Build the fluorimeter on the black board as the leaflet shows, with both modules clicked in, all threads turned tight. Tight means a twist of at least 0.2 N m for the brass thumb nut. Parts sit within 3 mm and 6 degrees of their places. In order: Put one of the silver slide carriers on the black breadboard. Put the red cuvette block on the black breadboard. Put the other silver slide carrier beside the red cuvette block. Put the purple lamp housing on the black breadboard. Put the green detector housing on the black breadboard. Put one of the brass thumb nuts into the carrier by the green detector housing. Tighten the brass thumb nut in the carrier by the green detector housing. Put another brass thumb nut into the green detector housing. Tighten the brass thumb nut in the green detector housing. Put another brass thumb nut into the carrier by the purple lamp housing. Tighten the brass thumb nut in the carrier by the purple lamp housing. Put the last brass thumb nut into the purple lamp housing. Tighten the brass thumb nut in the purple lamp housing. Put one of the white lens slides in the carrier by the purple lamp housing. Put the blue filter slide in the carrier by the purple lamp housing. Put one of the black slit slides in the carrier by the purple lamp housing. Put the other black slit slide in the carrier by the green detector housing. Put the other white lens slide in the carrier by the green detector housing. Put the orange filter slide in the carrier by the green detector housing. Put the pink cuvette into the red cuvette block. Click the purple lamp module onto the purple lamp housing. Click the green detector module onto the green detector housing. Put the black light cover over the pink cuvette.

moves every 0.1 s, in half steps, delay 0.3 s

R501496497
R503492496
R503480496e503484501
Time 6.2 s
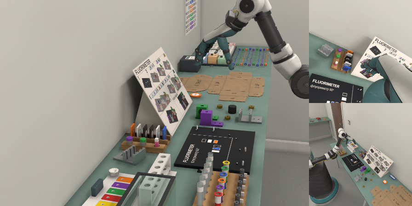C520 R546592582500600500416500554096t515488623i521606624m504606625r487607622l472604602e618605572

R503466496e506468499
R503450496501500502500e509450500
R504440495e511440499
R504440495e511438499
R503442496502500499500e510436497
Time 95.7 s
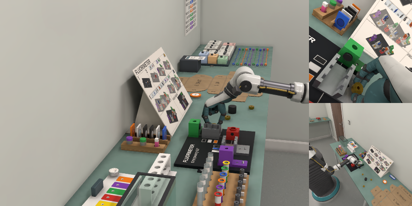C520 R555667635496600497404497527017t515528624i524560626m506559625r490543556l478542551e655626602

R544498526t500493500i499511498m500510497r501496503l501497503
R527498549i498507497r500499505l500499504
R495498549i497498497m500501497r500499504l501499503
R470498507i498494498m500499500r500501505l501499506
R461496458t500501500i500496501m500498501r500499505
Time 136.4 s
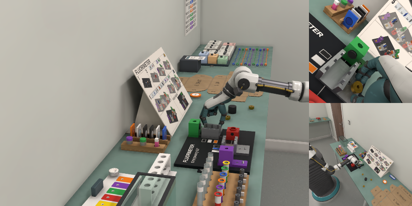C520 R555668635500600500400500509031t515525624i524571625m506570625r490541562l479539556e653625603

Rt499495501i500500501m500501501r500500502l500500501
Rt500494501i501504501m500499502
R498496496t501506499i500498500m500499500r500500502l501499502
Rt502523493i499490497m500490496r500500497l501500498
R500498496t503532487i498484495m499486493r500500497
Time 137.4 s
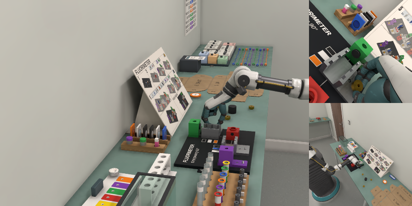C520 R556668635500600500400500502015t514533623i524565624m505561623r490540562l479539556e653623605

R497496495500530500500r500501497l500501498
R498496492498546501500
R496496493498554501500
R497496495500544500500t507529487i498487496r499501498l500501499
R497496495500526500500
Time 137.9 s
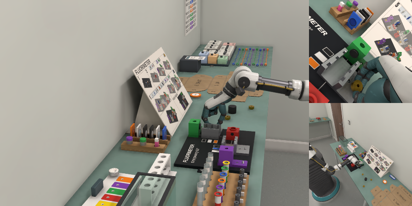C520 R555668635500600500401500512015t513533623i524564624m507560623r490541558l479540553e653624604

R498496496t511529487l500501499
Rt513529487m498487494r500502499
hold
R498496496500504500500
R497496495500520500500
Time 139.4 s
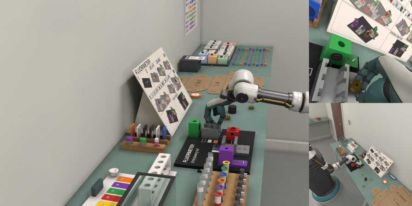C520 R556668636500600500424500566008t511536622i522565624m505553621r490543556l478542551e650630592

Rt500498500i500502500m499502500
Rt501497500i500504500m500504500
R495496496500478500500t503494500i500507500m500509501r500499502l500499501
R497496495500436500500t506493501i501507500m501512503r500496504l500499504
R499496498500404500500t507494501i501506501m501513504r500499505l500499503
R502496499500392500500t504497501i501501501m501507503r500499503l501499505
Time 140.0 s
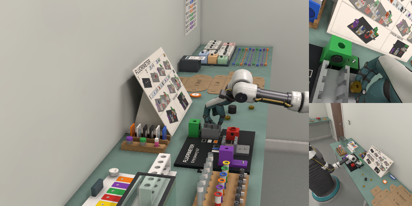C520 R556668636500600500424500565016t508531623i522567625m505557621r490543556l478541551e649630592

R503496501498404501500i501497501r500500507l501499505
R502498499498438501500t500501500i500495500m500499500
R501498497t500507499i500497499m500497499r500500503
Rt501519496i499493498m500491497r500500498l500500499
Rt502527491i499488497m499487495l501500497
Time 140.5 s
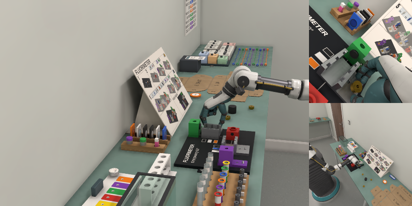C520 R555668636500600500400500501032t515524624i524572626m506570625r490540564l479539558e653624604

Rt502521493i499491498m499491497r500500497
R498496496501500502500t502519493i499492498r500500497l501501497
R497496495r500500497
Rt503521492i499488497m500493498r500500497l500500498
R496496493t503522492r500500497l500500498
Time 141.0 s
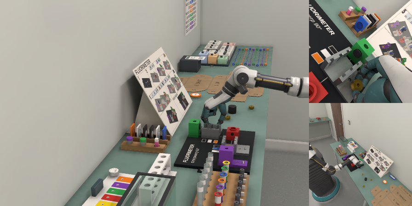C520 R556668636500600499400500495015t515533623i523567624m505561622r490540563l479539556e652622606

hold
Rr500501498l500501498
hold
hold
R496496493500514500500t503523491r499501499l500501499
R496496493500532500500
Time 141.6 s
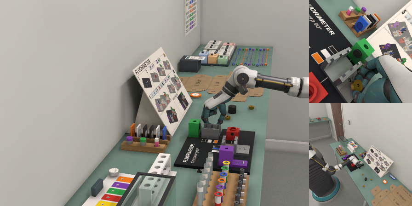C520 R556668635500600500400500495015t515533623i524566625m505560623r490541558l479541552e653622606

R496496493498548501500
R496496493498554501500i498489497r500501499
R497496495500542500500
R497496495501524502500t508523491r500501499
hold
Rt511523491m500492497
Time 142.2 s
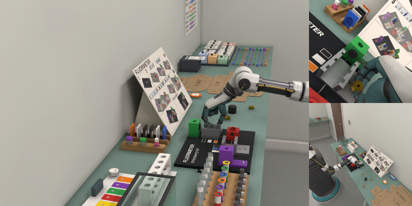C520 R556668635500600499402500519014t511533623i524564624m505561623r490542557l478542551e653625602

R496496497500500500500
hold
Rt512523491
R497496495500508500500
R498496496500524500500
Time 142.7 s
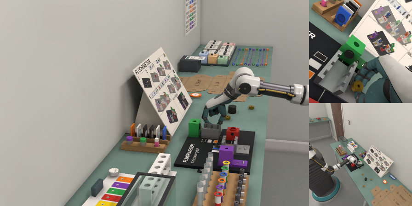C520 R556668635500600500404500529014t510534623i524564624m506561623r490543556l478542551e654627600

R497496495500542500500t513523491
R497496495500554500500
R496496493498550501500t513523491i497488496m500495498
R493496492499532503500
R493496492
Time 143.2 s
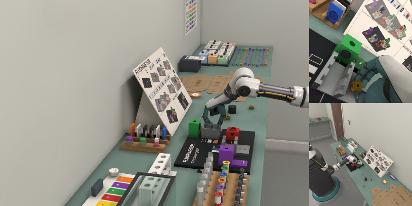C520 R556668635500600500410500544012t511534623i524565625m506558623r490543556l478542551e653628598

Rt515522491m500497499
R493496492500502500500
hold
Rt516522491i498487496m500498499
Rt515520492i498488496
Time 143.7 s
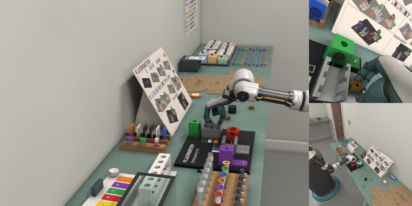C520 R556668636500600500420500559011t510535622i523565625m506557622r490543556l478542551e651630593

R497496495t507509498i499495499m500499500
R501496497t500499500i500501500m500501500
R502496499500500500500t500497500i500503500m500503500
R501494497t501496500i500504500m500504500
R501476497t503491501i500507500m500509501r500498502l500499501
R501452497t505491501m501510502r500498506l500500503
R500432496501512502500t504494501i500500501m501507502r500500505l500499504
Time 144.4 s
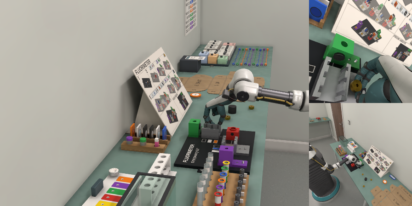C520 R556668635500600500420500559015t509533623i523567625m506559623r490543556l478542551e651630594

R499424489500524500500r500500503l501497504
R496434484500536500500i500497500r500500502l501498505
R494450481500542500500r500500502
R494470481500544500500r500500502
R494480481500544500500r500500502l500500501
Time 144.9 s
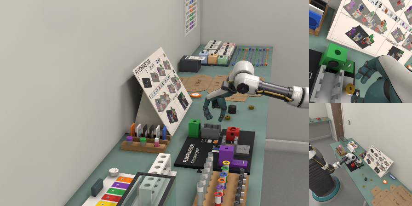C520 R556658635500600500424499564032t514524624i523571626m506570625r490541561l478540555e649629594

R494486481500544500500r500500502l500500501
R494490481500544500500
R494492481500546500500r500499501
R494492481500546500500r500499501
R494492481500546500500
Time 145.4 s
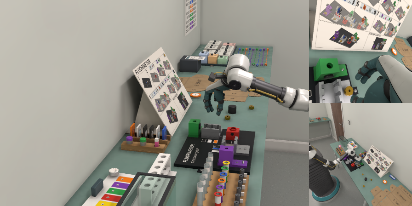C520 R554651631499600500450499587031t514523624i523570625m507570625r490541565l478539559e640629585

R496492480499544498500
R496492480499544498500
R496492480500544500500
R495492482502544499500
R494492481502544499500
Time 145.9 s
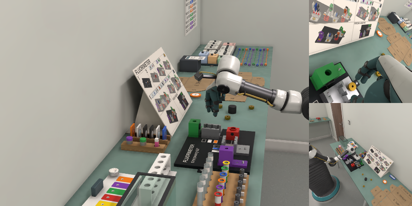C520 R553650627499600500485500599031t514523624i523570625m507570625r490540566l478539560e630626577

R495492482500542500500
R495492482500538500500
R498494488500526500500
hold
R503496496500504500500
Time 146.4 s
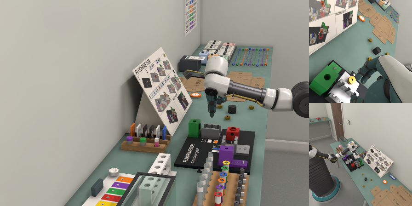C520 R551649623500600500520500598031t514523624i523570625m507570625r490540566l478539560e620620572

R504496498
hold
R502504499t501491500i500510500m500509500
R504526498t501485500i500516500m500515500
R504548498
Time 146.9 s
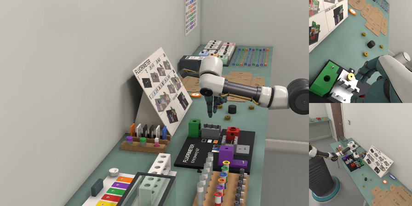C520 R551648622500600500532500595031t514523624i523570625m507570625r490540566l478539560e617618571

R504564498t500492500
R504560498
R504552498
R503538496
R501518497
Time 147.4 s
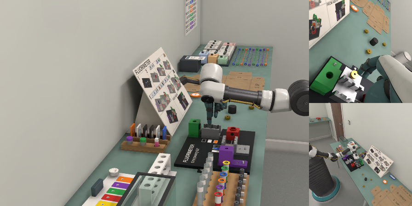C520 R551656622500600500532500595060t515509624i523585625m507584625r490540566l478539560e618619571

hold
hold
hold
hold
hold
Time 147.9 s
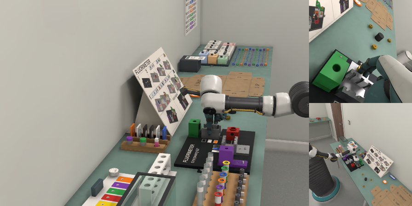C520 R551665622500600500532500595062t515508624i523585625m507585625r490540566l478539560e619620570

R502494499
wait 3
R502496499t500506500i500494500m500495500
hold
Rt500506500i500495500m500495500
Rt500505500i500495500m500495500
Rt500499500i500495500m500495500
Ri500495500m500495500
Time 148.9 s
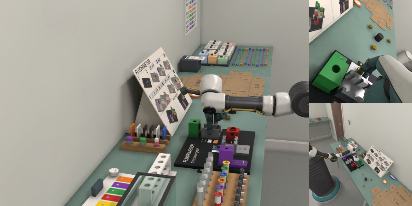C520 R551665622500600500532500595054t515512624i523581625m507581625r490540566l478539560e619620570

Rt500510499m500496499
Rt502527495i499490498m499491497r500500497l501500498
Rt503541489i498484496m499484495
Rt504540488i498482496m499483494r500500497l501500497
Rt504541488i498479496m500480494r500500497
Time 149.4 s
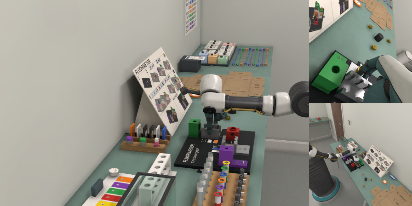C520 R551665622500600500532500595049t515512624i524576625m507576625r490540566l478539560e619620571

Rr500500497l501500497
Ri499479495r500500497
Rt504541487m499481494r500500497l500500498
Rr500501497l500500498
hold
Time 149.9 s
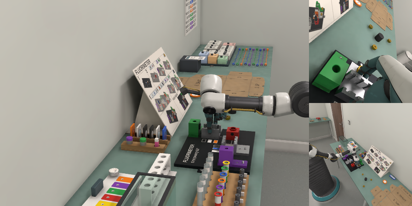C520 R551664622500600500532500595046t515515624i523576626m507576625r490540561l479539556e619620570

Ri498480495l500501498
R504496498500498500500
R505496497500496500500r499501499
R505496497500494500500
R505496497500494500500r500501499l500501499
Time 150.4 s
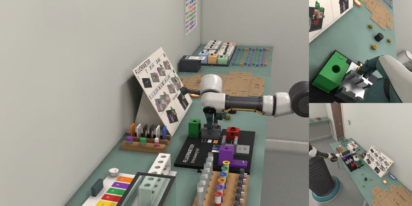C520 R551664622500600500532500595046t515515624i524576625m507576625r490541558l479540552e619620571

hold
hold
R505496497500496500500t501541487r500502499l500501500
R505496497500494500500
R507496496500494500500
